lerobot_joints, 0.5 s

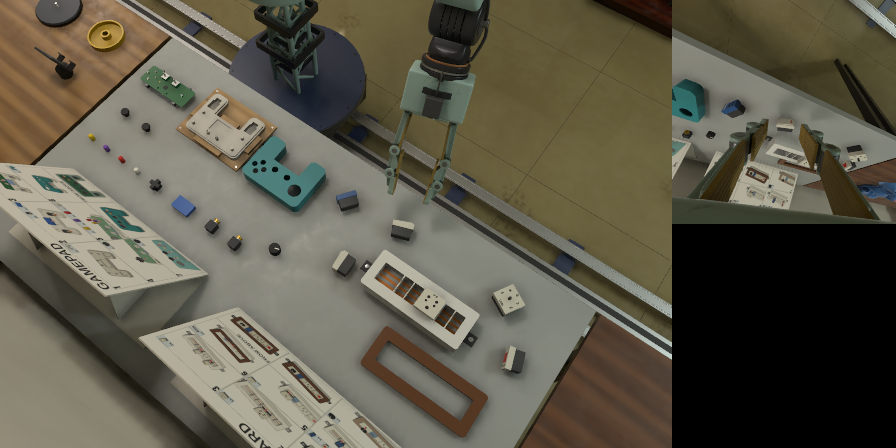R joints 19 54 119 -120 33 -10, 706 -409 85, 18 -57 -80, 95 32 -2, 63. Torso joints 228. Base. Camera 925 -903 1124, -26 30 -92, 80 60 -3
{"j1.pos": 19.3, "j2.pos": 54.4, "j3.pos": 119.4, "j4.pos": -119.8, "j5.pos": 33.5, "j6.pos": -10.5, "grip.pos": 36, "t1.pos": 228.2, "forward.pos": 0.0, "left.pos": 0.0, "turn_left.pos": 0.0}

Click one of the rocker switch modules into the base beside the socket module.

{"j1.pos": 20.3, "j2.pos": 54.6, "j3.pos": 119.5, "j4.pos": -123.9, "j5.pos": 32.3, "j6.pos": -8.6, "grip.pos": 36, "t1.pos": 228.2, "forward.pos": 0.2, "left.pos": 0.0, "turn_left.pos": 0.0}
